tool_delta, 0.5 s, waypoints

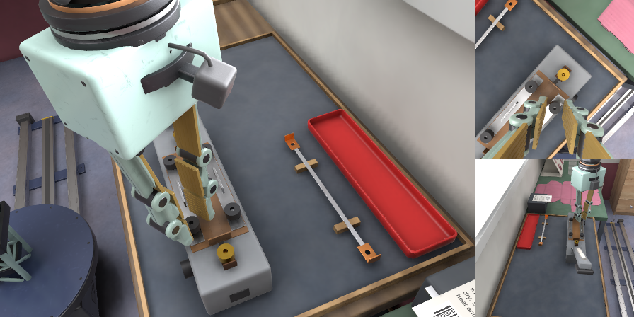R -97 355 257, 0 100 0, -59 0 -81, 28. Camera 1245, -8 72 69, 99 11 0

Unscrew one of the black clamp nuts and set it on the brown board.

R500500501500500587500
